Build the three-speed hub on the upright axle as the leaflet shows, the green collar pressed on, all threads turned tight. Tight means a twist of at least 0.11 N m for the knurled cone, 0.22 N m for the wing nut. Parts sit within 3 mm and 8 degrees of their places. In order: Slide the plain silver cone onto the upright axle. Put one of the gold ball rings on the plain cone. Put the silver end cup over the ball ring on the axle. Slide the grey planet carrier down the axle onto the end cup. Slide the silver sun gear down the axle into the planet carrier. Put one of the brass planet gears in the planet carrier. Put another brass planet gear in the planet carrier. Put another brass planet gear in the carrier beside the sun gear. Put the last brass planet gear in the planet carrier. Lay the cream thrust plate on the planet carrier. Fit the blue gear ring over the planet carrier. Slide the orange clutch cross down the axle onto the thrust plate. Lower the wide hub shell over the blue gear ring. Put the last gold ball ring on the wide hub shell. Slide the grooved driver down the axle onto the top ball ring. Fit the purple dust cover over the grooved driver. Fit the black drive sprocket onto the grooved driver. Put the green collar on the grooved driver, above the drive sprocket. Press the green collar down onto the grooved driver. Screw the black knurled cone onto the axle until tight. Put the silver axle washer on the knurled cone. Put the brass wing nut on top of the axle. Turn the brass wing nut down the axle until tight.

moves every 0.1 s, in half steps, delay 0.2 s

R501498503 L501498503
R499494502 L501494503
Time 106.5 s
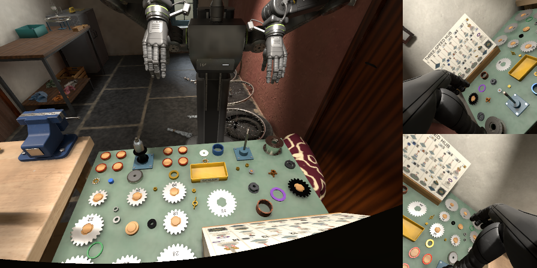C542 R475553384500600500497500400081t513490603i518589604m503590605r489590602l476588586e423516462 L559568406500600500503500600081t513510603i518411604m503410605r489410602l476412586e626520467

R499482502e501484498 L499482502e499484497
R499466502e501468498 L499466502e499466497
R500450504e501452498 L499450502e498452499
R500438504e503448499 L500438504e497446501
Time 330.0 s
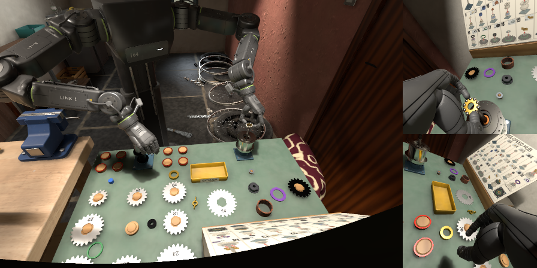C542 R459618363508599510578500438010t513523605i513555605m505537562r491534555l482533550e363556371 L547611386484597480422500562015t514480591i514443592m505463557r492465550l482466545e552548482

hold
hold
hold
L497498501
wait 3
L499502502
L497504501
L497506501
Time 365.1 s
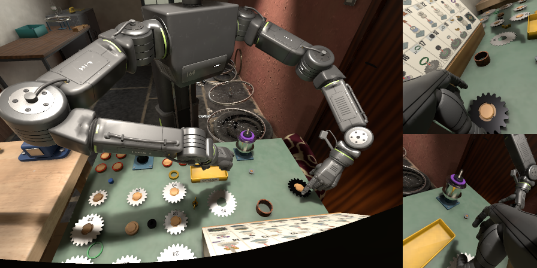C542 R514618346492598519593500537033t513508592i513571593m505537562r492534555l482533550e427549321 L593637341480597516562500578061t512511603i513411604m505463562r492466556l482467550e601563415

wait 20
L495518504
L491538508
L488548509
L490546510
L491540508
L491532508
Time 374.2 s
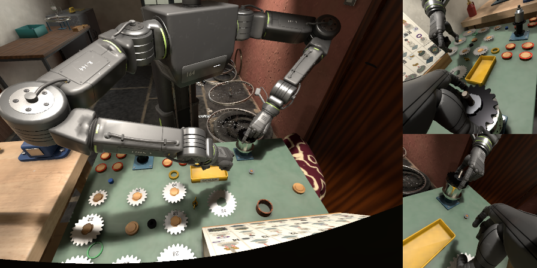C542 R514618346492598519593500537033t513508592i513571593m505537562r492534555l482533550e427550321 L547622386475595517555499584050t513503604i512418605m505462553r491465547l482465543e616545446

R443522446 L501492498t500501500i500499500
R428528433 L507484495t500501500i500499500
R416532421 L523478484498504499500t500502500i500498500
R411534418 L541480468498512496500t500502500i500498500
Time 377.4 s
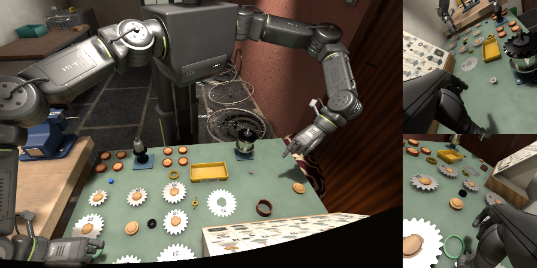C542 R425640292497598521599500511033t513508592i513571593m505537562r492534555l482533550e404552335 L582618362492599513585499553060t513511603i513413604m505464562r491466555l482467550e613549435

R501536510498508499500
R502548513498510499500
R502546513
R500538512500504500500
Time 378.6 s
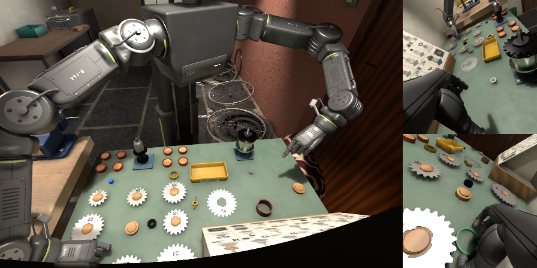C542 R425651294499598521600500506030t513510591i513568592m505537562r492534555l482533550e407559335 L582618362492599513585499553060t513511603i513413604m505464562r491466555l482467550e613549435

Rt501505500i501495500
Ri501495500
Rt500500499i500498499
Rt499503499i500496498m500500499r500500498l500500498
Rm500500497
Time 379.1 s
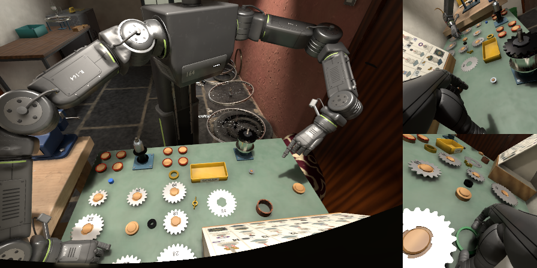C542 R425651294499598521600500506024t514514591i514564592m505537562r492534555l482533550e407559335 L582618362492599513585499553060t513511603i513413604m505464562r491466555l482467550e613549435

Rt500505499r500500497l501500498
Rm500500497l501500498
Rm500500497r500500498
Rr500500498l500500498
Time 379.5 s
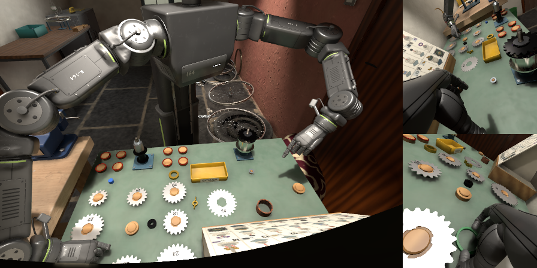C542 R425651294499598521600500506024t513514590i513564591m506537559r492534553l483533548e407559335 L582618362492599513585499553060t513511603i513413604m505464562r491466555l482467550e613549435

Rm500500497r500500498l500500498
hold
R502496504m500500498r500501498l500501498
R506490506
R508482507
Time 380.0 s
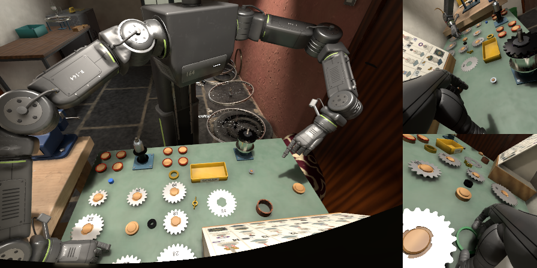C542 R425651294499598521600500506024t513514590i513564591m506537555r492534550l482533545e407559335 L582618362492599513585499553060t513511603i513413604m505464562r491466555l482467550e613549435

R509476508
R520474514r499501499l500501500
R536474526500498500500
R557474542500496500500
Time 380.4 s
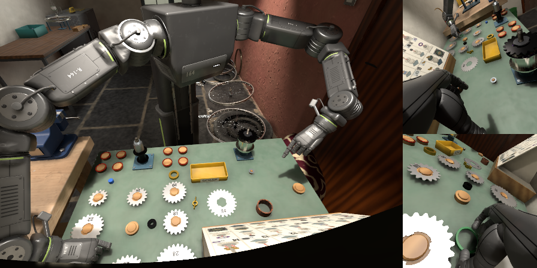C542 R426649295499598521600500506024t513515590i513564591m506537554r492535549l482534544e405556335 L582618362492599513585499553060t513511603i513413604m505464562r491466555l482467550e613549435

R580472558500494500500
R598470571501492498500
R605470577501492498500
R610472578501492498500
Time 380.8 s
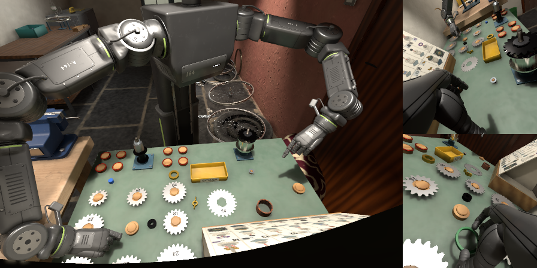C542 R437645302497598521600501509024t513515590i513564591m506537554r491536548l482535544e400549339 L582618362492599513585499553060t513511603i513413604m505464562r491466555l482467550e613549435

R609472579501492498500
R611474580501492498500
R611472580501492498500
R611472580501494498500
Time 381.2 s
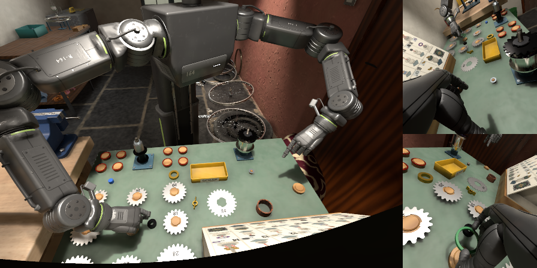C542 R456640315497598521599501514024t513515590i513564591m506537554r491536548l482535544e398547340 L582618362492599513585499553060t513511603i513413604m505464562r491466555l482467550e613549435

R609470579499494497500
R606470580499492497500
R605468582500492500500
R605464582500492500500
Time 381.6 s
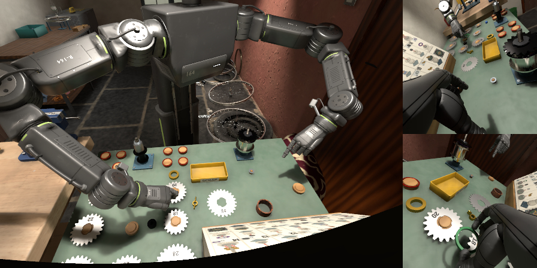C542 R473636327496598521598500517024t513515590i513564591m506537554r491536548l482535544e400548338 L582618362492599513585499553060t513511603i513413604m505464562r491466555l482467550e613549435

R605462582501494498500
R602460582501494498500
R600460583501494498500
R599458585500492500500
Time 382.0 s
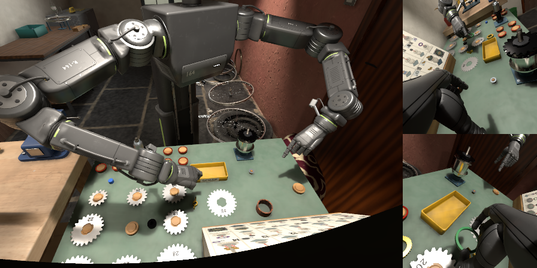C542 R494629342495598520597500523024t513515590i513564591m506537554r491536548l482535544e409554332 L582618362492599513585499553060t513511603i513413604m505464562r491466555l482467550e613549435

R599456585500492500500
R597454584501492498500e603536462
R597454584501494498500
R595454583501494498500
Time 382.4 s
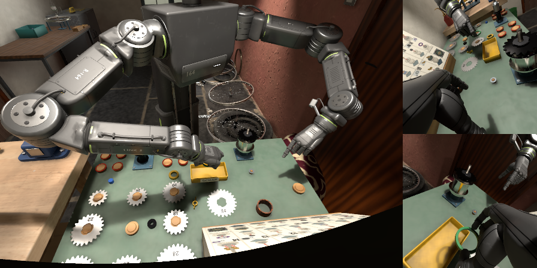C542 R511622356494598520596501528024t513515590i513564591m506537554r491536548l482535544e424561325 L582618362492599513585499553060t513511603i513413604m505464562r491466555l482467550e613549435

R596454586500494500500
R596456586500492500500
R596460586501492498500
R588468579501494498500
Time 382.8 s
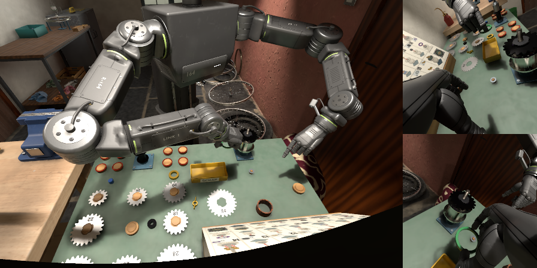C542 R528614370493598520595501532024t513515590i513564591m506537554r491536548l482535544e446567321 L583618362492599513585499553060t513511603i513413604m505464562r491466555l482467550e613549435

R575480569499494497500
R557498554
R537516535
R518534520500498500500
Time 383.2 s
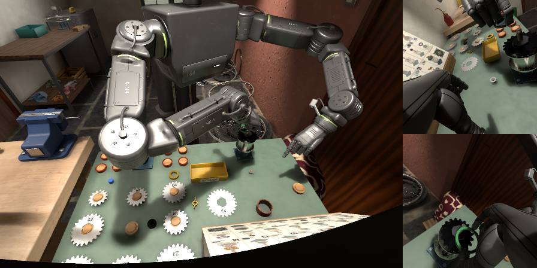C542 R544610383492598519593500536024t513515590i513564591m506537554r491536548l482535544e467571323 L583618362492599513585500553060t513511603i513413604m505464562r491466555l482467550e613549435

R507548508e506518510
R498546503
R497528501
hold
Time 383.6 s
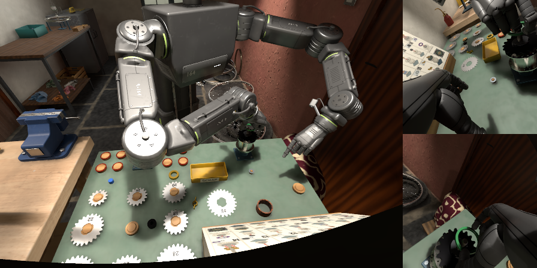C542 R548616387492598519593501537024t513515590i513564591m506537554r491536548l482535544e470574325 L583618362492599513585500553060t513511603i513413604m505464562r491466555l482467550e613549435

R497502501
hold
hold
hold
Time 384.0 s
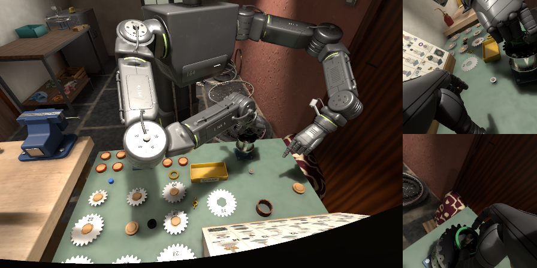C542 R548618387492598519593500537024t513515590i513564591m506537554r491536548l482535544e469575325 L583618362492599513585500553060t513511603i513413604m505464562r491466555l482467550e613549435

hold
hold
R496498500
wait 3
R497502501
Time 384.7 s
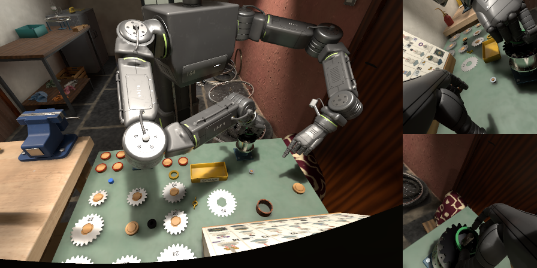C542 R547618386492598519593500537024t513515590i513564591m506537554r491536548l482535544e469575325 L583618362492599513585500553060t513511603i513413604m505464562r491466555l482467550e613549435

R495504501
R495508501
R495510501
R497512501
R497514501
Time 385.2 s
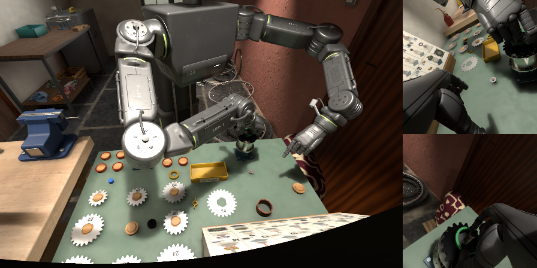C542 R547620386492598519593500537024t513515590i513564591m506537554r491536548l482535544e468575325 L583618362492599513585500553060t513511603i513413604m505464562r491466555l482467550e613549435

R497512501
hold
hold
R499502502
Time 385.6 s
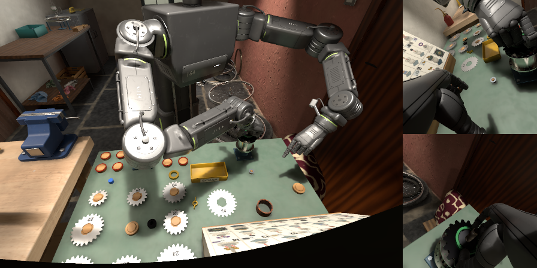C542 R547622386492598519593500537024t513515590i513564591m506537554r491536548l482535544e468576326 L583618362492599513585500553060t513511603i513413604m505464562r491466555l482467550e613549435

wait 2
Rt500502499i501497500
Rt500501500i500499500
Rt500499500i500501500
Rt499498500
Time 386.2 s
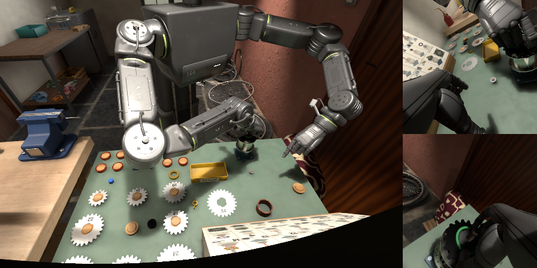C542 R547622387492598519593500537024t513515590i513564591m506537554r491536548l482535544e468576326 L583618362492599513585500553060t513511603i513413604m505464562r491466555l482467550e613549435

Rt499497500i499503500
Rt499497500i499503500
Rt500496501i499505501
Rm500500503r500499502l500500501
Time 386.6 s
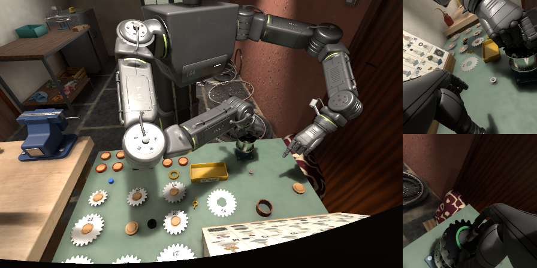C542 R547622387492598519593500537026t513513590i513565591m506537554r491536548l482535544e468577326 L583618362492599513585500553060t513511603i513413604m505464562r491466555l482467550e613549435

Ri500502501m500500505r500498503l500500502
Rt500499501i500501501m500500505r500498503l500498504
R497496501498500499500m500500504r500498503
R496488502490500494500r500500502
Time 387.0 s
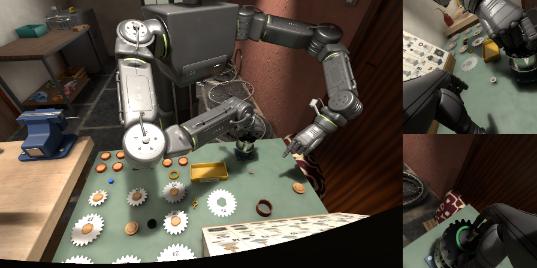C542 R547622387492598519593500537032t513509591i513570592m506537557r491534550l482535545e468577326 L583618362492599513585500553060t513511603i513413604m505464562r491466555l482467550e613549435

R498476503480500491500l501500501
R497468505472500488500m500500501r500500501l501500501
R497466505470502487500m500500501r500500502l501500501
R498476503478502490500m500500501l500500501
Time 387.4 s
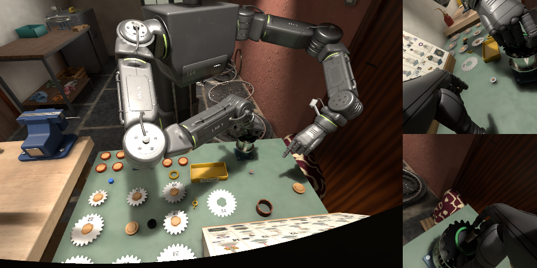C542 R547620386495599512593500537033t513509592i513571592m506537561r491533553l482533548e469576326 L583618362492599513585500553060t513511603i513413604m505464562r491466555l482467550e613549435

Rl500500501
R497494501
R497498501
hold
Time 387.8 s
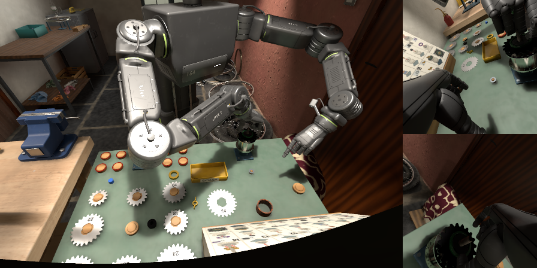C542 R547616387500600500593499536033t513509592i513571592m506537562r491533555l482533550e471575326 L583618362492599513585500553060t513511603i513413604m505464562r491466555l482467550e613549435

hold
hold
hold
R496500502
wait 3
Rt500499501i500501502m500500501
Rt501496505i501505507m499500510
Rt501490510i503512511m498509527
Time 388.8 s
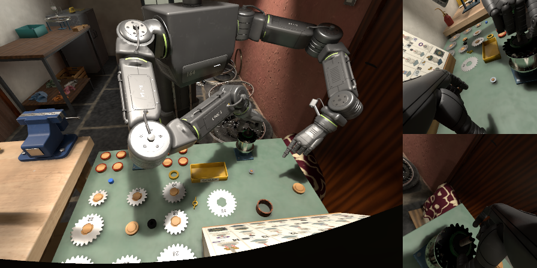C542 R547616387501600500593499536033t513508592i513571592m506537562r491533555l482533550e471575326 L583618362492599513585500553060t513511603i513413604m505464562r491466555l482467550e613549435

Rt501485510i505514509m499533539
Rt502486506i506509505m500550531
Rt500492502m501540515
Rt499496500i503503500m502524502
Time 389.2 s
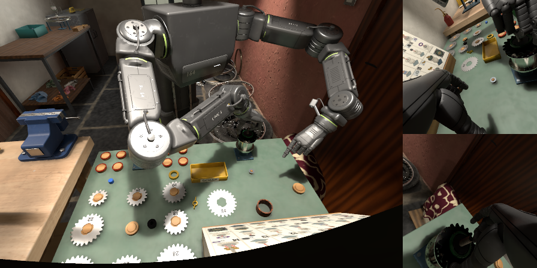C542 R547616387500600500593499536062t514496603i516586604m503555598r491533555l482533550e471575326 L583618362492599513585500553060t513511603i513413604m505464562r491466555l482467550e613549435

Rm501509500
hold
Rm500502500
Rt499510501i500494501m500493500
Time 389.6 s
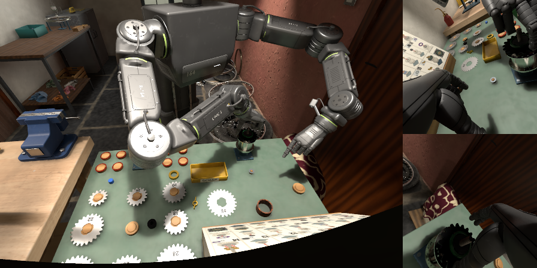C542 R547616387500600500593499536081t513490603i520590604m505589605r491533555l482533550e471575326 L583618362492599513585500553060t513511603i513413604m505464562r491466555l482467550e613549435

Rt499515501i500489501m500488500
Rt500515501i500487501m500488500
Rt500512500i500488500m500488500
Rt500512500i500488500m500488500
Rt500513500i500489500m500488500
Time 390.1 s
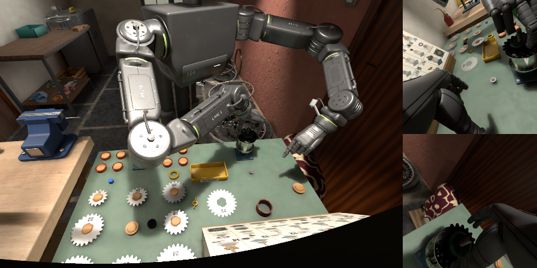C542 R547616387500600500593499536063t512503605i520579605m505579605r491533555l482533550e471575326 L583618362492599513585500553060t513511603i513413604m505464562r491466555l482467550e613549435

Rt500508500i500488500m500488500
Ri500495500m500495500
Rt500503500i500494500m500495500
Rt500501500i500499500m500499500
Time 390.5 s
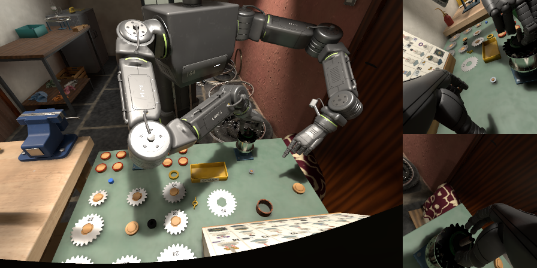C542 R547616387500600500593499536035t513516605i520564606m505564605r491533555l482533550e471575326 L583618362492599513585500553060t513511603i513413604m505464562r491466555l482467550e613549435

Rt501511497i499493498m500493498
Rt500502500i500498500m500498500
Rt501512497i499493499m500494498l500500499
R497502501t500496501i500502501m500502501l501500500
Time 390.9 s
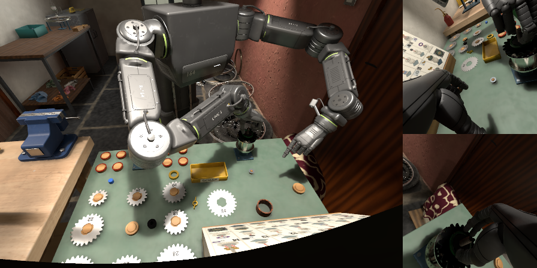C542 R547616387500600500593499536022t513523604i520557605m505558604r491533555l482533550e471575326 L583618362492599513585500553060t513511603i513413604m505464562r491466555l482467550e613549435

hold
Rm500503501l500500501
R499504502
R499506502
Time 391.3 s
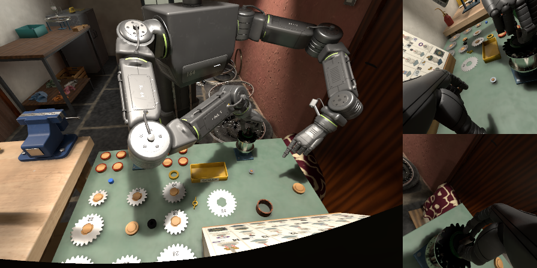C542 R547616387501600500593499536022t513523604i520557605m505558605r491533555l482533550e471576326 L583618362492599513585500553060t513511603i513413604m505464562r491466555l482467550e613549435

R499510502
R497510501
R497510501
R497512501
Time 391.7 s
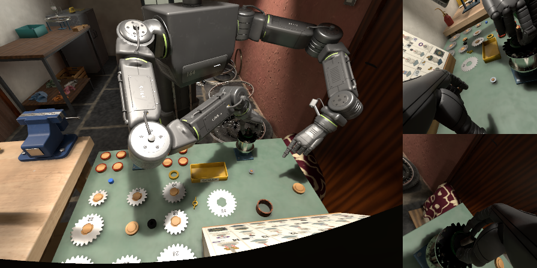C542 R547617387501600500593499536026t513520604i520559606m505558605r491533555l482533550e471576326 L583618362492599513585500553060t513511603i513413604m505464562r491466555l482467550e613549435

R497516501
R498518499t500501500m500500501
R498522499
R498526499
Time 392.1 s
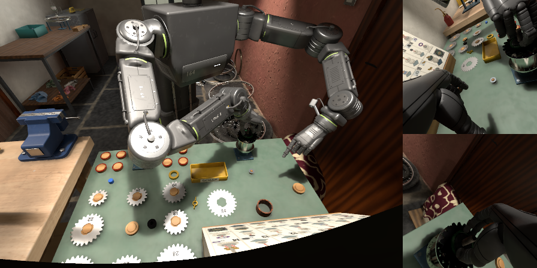C542 R547618387501600500593499536026t513519604i520559605m505558605r491533555l482533550e471576326 L583618362492599513585500553060t513511603i513413604m505464562r491466555l482467550e613549435

Rt500501501i501500500
Rt501506499i500497499m500499500
Rt501514497i500493498m500495499r500501498l501500498
Rt502522493i499489497m500491497r500500497
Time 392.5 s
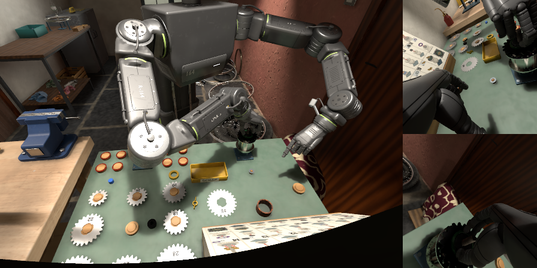C542 R547618387501600500593499536027t512519604i520558605m505558604r491533555l482533550e471576327 L582618362492599513585499553060t513511603i513413604m505464562r491466555l482467550e613549435

R497526498t503529490i498486496m500488496
R498526499r500500498l501500498
Rt503518494i498487497m500499500r500500498
R499524497499500502500t502493503i500500501m500512505r500501503l500500502
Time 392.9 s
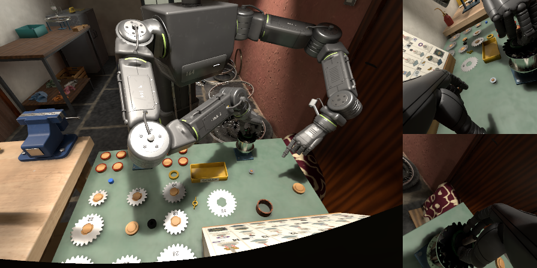C542 R547618387501600500593499536015t511526602i520558605m505548601r491533553l482533548e471577327 L582618362492599513585499553060t513511603i513413604m505464562r491466555l482467550e613549435

R499524497t503491503m500514505r500501503
Rt504490503m500510503
R499518497t504489503i499501501r500500502 L500500500
R497514498t504489503m500505502
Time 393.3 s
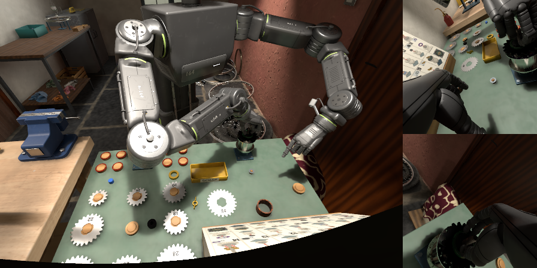C542 R547618387501600500593499536019t511525603i520557605m505555604r492534554l482533549e471577327 L582618362492599513585499553060t513511603i513413604m505464562r491466555l482467550e613549435

R497514498t505488502m500505502
R497514498t505488502i499503500m501505502
Rt505488502
R497500501500500500500t505488502i500503500m501506502
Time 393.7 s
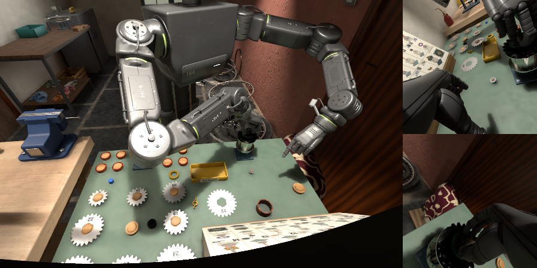C542 R547618387500600500593500536021t512523604i520557606m505557604r492534556l482533550e471576326 L583618362492599513585500553060t513511603i513413604m505464562r491466555l482467550e613549435

Rt505487501
Rt504487501i501500500m500506502
Ri500499500m499500500
Ri500499500m499497499
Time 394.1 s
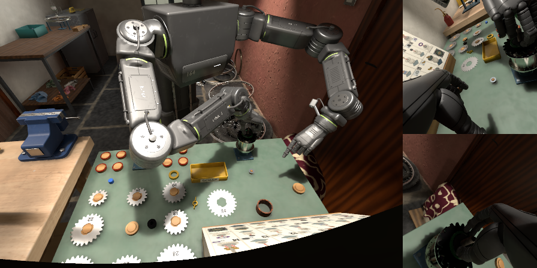C542 R548618387500600500593500536028t514521605i520560605m506562606r492534556l482533550e471576327 L583619362492599513585500553060t513511603i513413604m505464562r491466555l482467550e613549435

R493500500502500501500t502489501m500496499
R492498498511500504500
R491496495523500509500
R492492493530500513500t500496500
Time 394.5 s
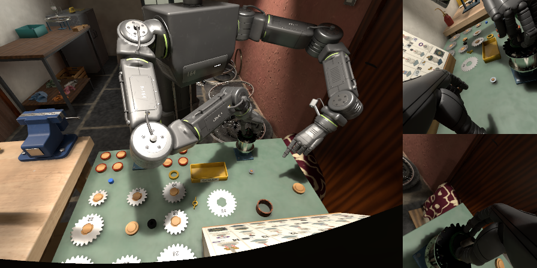C542 R548618387500600500593500537027t514520605i520559605m505560605r492534556l482533550e471576327 L583618362492599513585500553060t513511603i513413604m505464562r491466555l482467550e613549435

R495490493530500513500t497506499
R498492496521500508500t497509499
R498496499t498508499
hold
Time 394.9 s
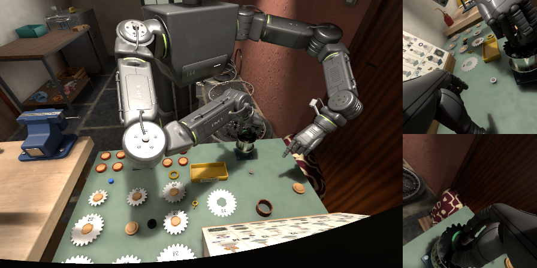C542 R546617387494599515593500537034t515512605i520559605m506559605r492534556l482533550e468575325 L582618362492599513585500553060t513511603i513413604m505464562r491466555l482467550e613549435

hold
hold
Rt500499500i500502500m500499499
Rt500492502i499510502m499490493
Rt499481501i496520501m499482480
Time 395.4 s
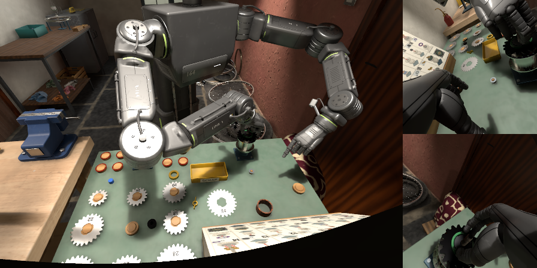C542 R546616386493598519593500537027t513520604i520559605m506559605r492534556l482533550e468575325 L583618362492599513585500553060t513511603i513413604m505464562r491466555l482467550e613549435

Rt500475499i495525498m499482469
Rt500478497i495520496m499487467
Ri496513497m500493477
Ri497505499
